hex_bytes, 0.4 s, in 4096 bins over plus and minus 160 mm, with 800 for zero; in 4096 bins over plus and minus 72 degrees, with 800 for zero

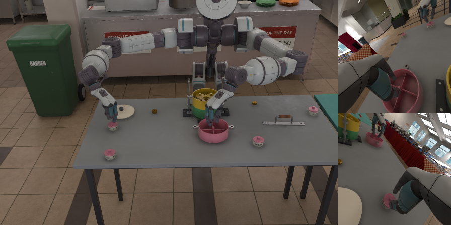R -345 931 1472, 4 100 -4, 68 -6 -74, 11, tips 21 36 153, 23 80 155, 9 55 92. L 185 913 1382, -3 100 -3, 75 5 66, 13, tips 22 -34 153, 23 -82 155, 9 -54 93. Camera 1001, -2 53 85, 100 4 0

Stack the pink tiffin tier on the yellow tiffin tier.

800800800800800800E8E80080080080080080080080080080480B91880C8067F2F538007B37FF802829801800800800
